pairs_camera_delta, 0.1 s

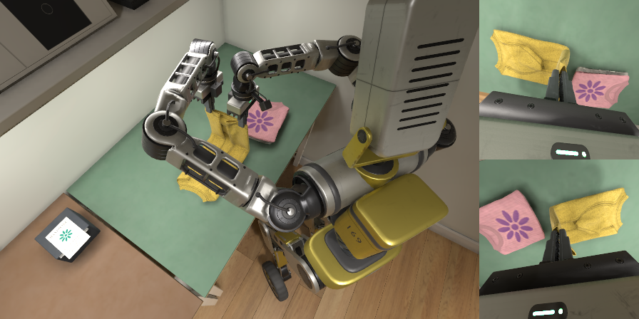R 10 -122 798, -1 55 83, -52 71 -48, 3. L -101 -177 833, -1 55 84, 52 -71 47, 4. Base. Camera 1595, -2 -51 -86

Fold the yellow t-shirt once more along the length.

R: position x=-8 y=+12 z=-8 rotation rx=+0.9 ry=+0.5 rz=-0.6 grip=-1 | L: position x=-7 y=+11 z=-8 rotation rx=+0.5 ry=+0.1 rz=-0.4 grip=+2 | base forward=+0 left=+0 turn_left=+0.0
